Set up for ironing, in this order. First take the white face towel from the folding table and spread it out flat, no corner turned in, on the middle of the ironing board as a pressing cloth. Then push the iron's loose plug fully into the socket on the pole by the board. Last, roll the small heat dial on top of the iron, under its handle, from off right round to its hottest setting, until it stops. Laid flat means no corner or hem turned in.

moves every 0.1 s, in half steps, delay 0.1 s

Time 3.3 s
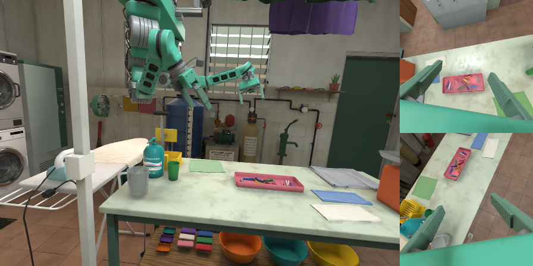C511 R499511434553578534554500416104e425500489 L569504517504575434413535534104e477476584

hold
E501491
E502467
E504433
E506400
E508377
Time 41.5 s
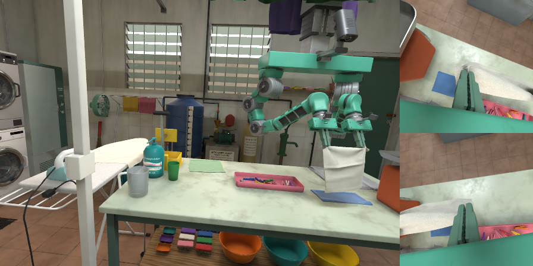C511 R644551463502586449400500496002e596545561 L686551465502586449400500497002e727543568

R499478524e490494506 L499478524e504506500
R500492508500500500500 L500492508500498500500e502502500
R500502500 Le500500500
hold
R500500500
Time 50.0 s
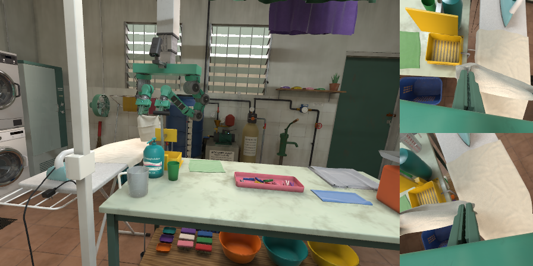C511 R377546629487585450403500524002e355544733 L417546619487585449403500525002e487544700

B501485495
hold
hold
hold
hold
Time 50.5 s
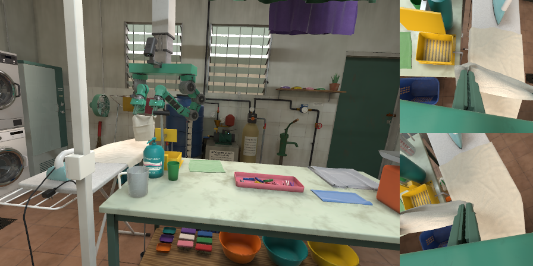C511 R368546631486585450403500526002e348544736 L408546620486585449404500527002e479544701

hold
hold
hold
hold
hold
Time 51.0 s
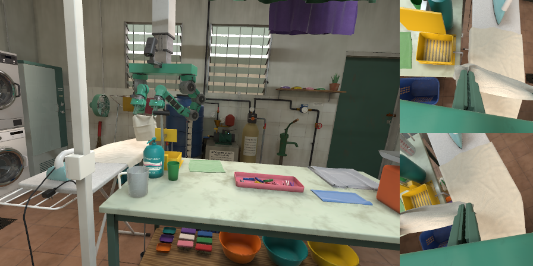C511 R368546631486585450404500526002e348544736 L408546620486585449404500527002e479544701

hold
hold
hold
hold
hold
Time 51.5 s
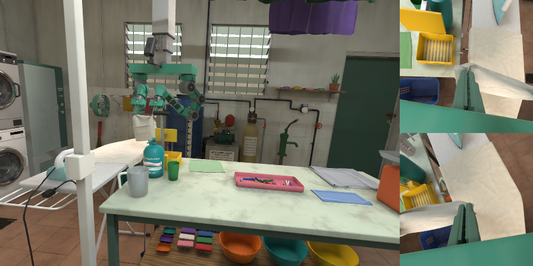C511 R368546631486585450404500526002e348544736 L408546620486585449404500527002e479544701

hold
hold
hold
hold
hold
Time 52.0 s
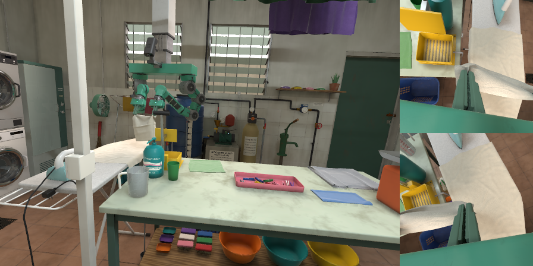C511 R368546631486585450404500526002e348544736 L408546620486585449404500527002e479544701

hold
hold
hold
hold
hold
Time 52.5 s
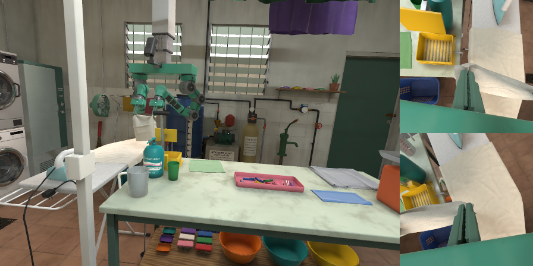C511 R368546631486585450404500526002e348544736 L408546620486585449404500527002e479544701

hold
hold
hold
hold
hold
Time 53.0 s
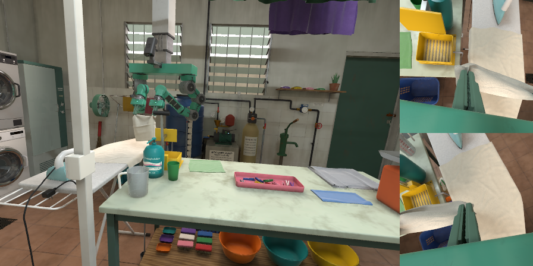C511 R368546631486585450404500526002e348544736 L408546620486585449404500527002e479544701

hold
hold
hold
hold
R485502475500498500500 L486502479500498500500
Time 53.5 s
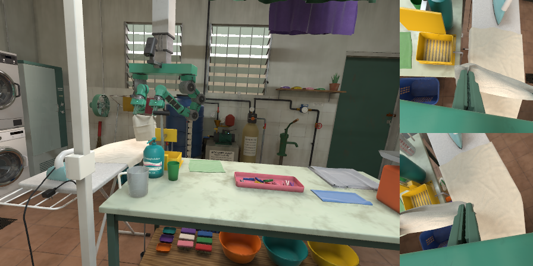C511 R368546631486585450404500526002e348544736 L408546620486585449404500527002e479544701

R467504449 L469504455
R451504420502496499500 L451504426502496499500
R444506407502494499500 L443504414502494499500
R438506401500492500500 L440506409501494502500
R437508399500492500500 L440506409501494502500
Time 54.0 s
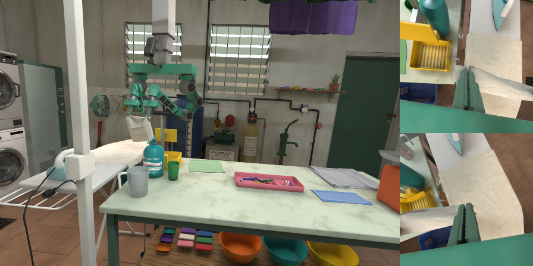C511 R357547613489586451403500522002e353545722 L397547604489586450403500523002e463543688

R437508399500494500500 L440508409500494500500
R437508399502494499500 L439506407500494500500
R437506399502494499500 L437508407501494502500
R439506398500492500500 L437506407501492502500
R439506396500492500500 L437508407502492499500
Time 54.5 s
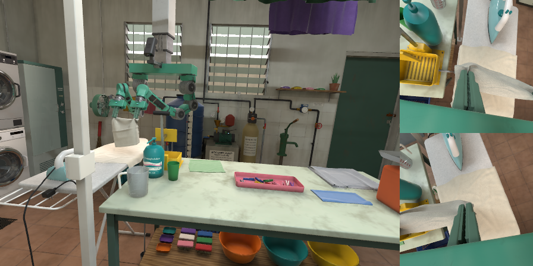C511 R342549590491587452402500518002e352543704 L383549583491587451402500518002e450540674

R437510399500494500500 L437508407502494499500
R437506399500494500500 L439506407500494500500
R439510398500494500500 L440508409501494502500
R440512400500492500500 L439512411501494502500
R444520407500494500500 L442520416500494500500
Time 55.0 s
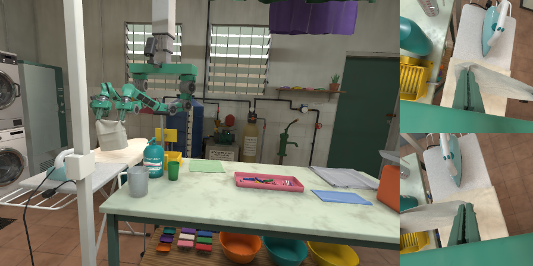C511 R327551565495588452401500512002e346536682 L368551560495588453401500512002e434529656

R457540435500496500500 L457540441
R477562467 L474562472498498501500
R495574512500498500500 L492574515
R503572543 L499572544
R505562565 L505562565
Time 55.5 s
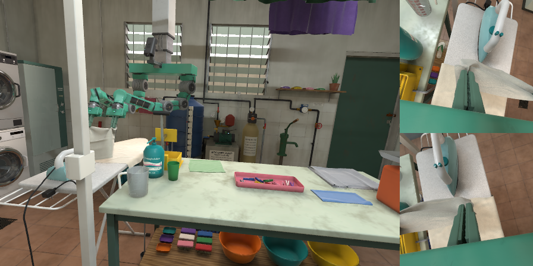C511 R319563556496588453400500509002e342533673 L360563552496588452400500509002e427524649

R507556573 L507556573
R508552575 L508550575
R507554573 L505552573
R507552571 L505554571
R506552569 L507554571
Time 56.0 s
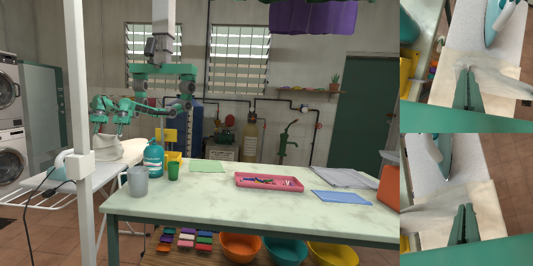C511 R321578575496588452400500509002e346546694 L362578572496587452400500509002e435538663

R505556571 L507558571
R505558571 L507556571
R506556569 L506556567
R507554564 L505554565502500499500
R506554561 L506554561
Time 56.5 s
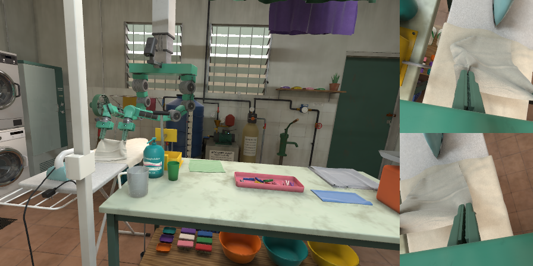C511 R322592592496588452400500509002e350552712 L364592589496588452400500509002e443545674

R505554557 L505552557
R503552549 L505552548
R503548543 L503548543
R502548537 L504548536
R503546532 L505546532
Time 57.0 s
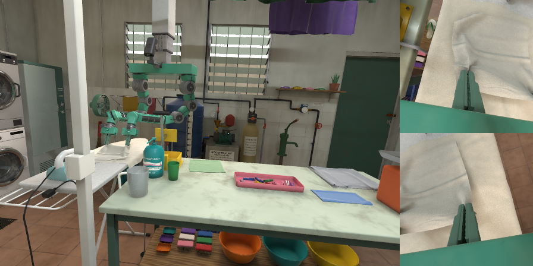C511 R323604605496588452400500509002e354554725 L365604601496588452400500509002e448549680

R502546529 L503546528
R500538523 L502538524
R500524515 L502526516
L502512506
hold
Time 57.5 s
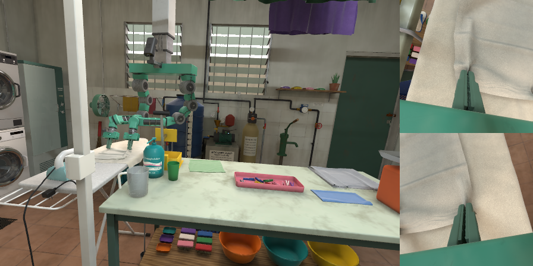C511 R324612610496588452400500509002e356554729 L366612606496588452400500509002e451550682

hold
R500500500
R500502500 L500502500
R500506500 L500506500
R500510500 L500510500
R500512500 L500512500
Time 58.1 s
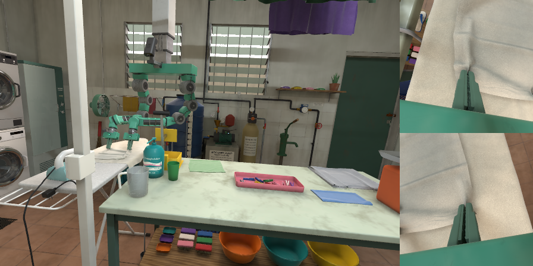C511 R324613609496588452400500509002e356554730 L365613606496588453400500509002e450550682

R500512500e500510500 L500512500e500498500
R500512500e500508500 L500512500e500508500
R500514500 L500512500
R501500502 L501498502e500498500
Re501500502 Le500492500
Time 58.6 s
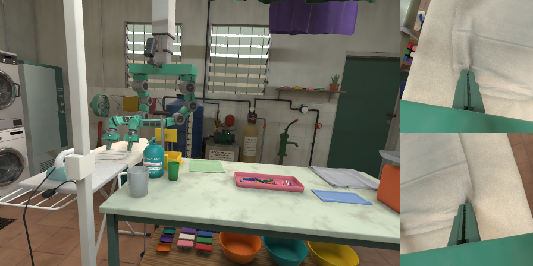C511 R324615609496588452400500509002e356556729 L365615606496588452400500509002e450551682

hold
hold
hold
hold
R501476487 L500476485
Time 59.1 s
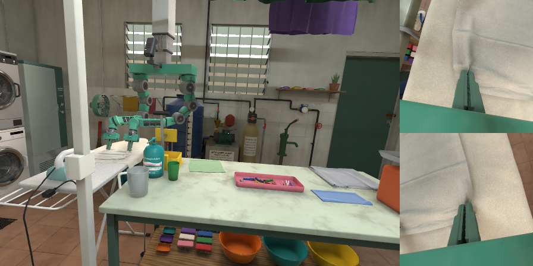C511 R324614609496588452400500509002e356556729 L365615606496588452400500509002e450550682

R499450473 L498450471
R496420454 L496420454
R496410445 L494410448500498500500
R497404443 L494404441
R496404439 L493404438
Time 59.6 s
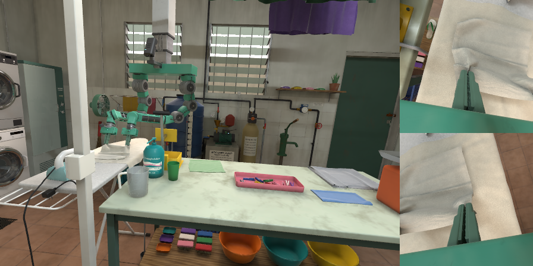C511 R323596599496588452400500509002e352554719 L365597596496588452400500508002e446547677

R495408435 L494406431
R494410431 L495408427
R495412429 L493410421
R494414425 L495416421
R496420422 L494420417
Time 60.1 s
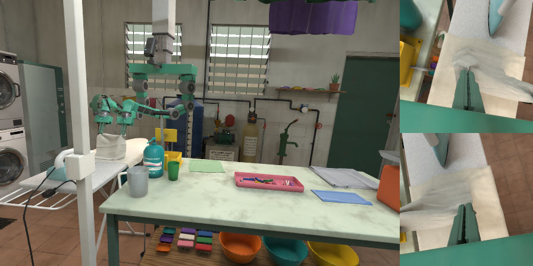C511 R322574582496588452400500509002e347548699 L363574577496588453400500508002e437538666

R493426421 L493426415
R494438417 L492438409
R492452411 L491452405
R492472409 L492472403
R492486409 L494484400
